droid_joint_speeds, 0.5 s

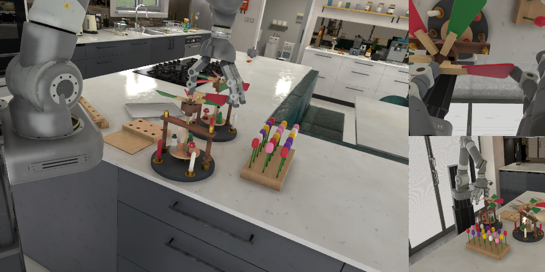R joints -27 15 -26 105 -18 76 38, 539 23 294, -5 -6 -100, 50 -87 3, 113, tips 0 -71 176, 30 100 175, 0 65 178, -30 97 176. Torso joints 879. Base. Camera -23 -698 569, 56 71 -43, 82 -56 14

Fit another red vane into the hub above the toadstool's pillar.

[0.04, 0.06, 0.00, -0.03, 0.04, 0.01, -0.06, 0.36, 0.000, 0.000, 0.000, 0.000, 0.000, 0.000, 0.000, 0.000, 0.000, 0.000, 0.000, 0.000, 0.000, 0.000, 0.000, 0.000]
